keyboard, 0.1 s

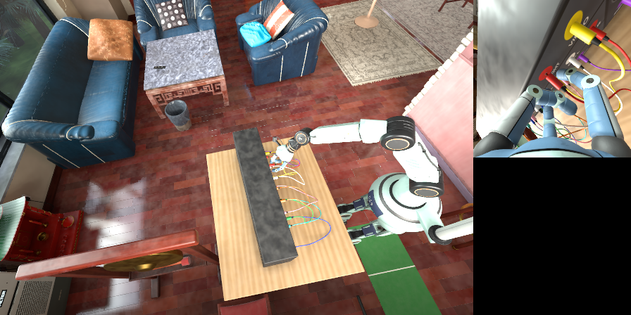R 98 1032 560, -57 81 -12, 80 58 14, 37, tips 0 28 102, 17 7 147, -32 8 152. Base. Camera 1254, -8 86 51, 100 9 0

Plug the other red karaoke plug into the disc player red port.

> x13 middle 2 0 -1
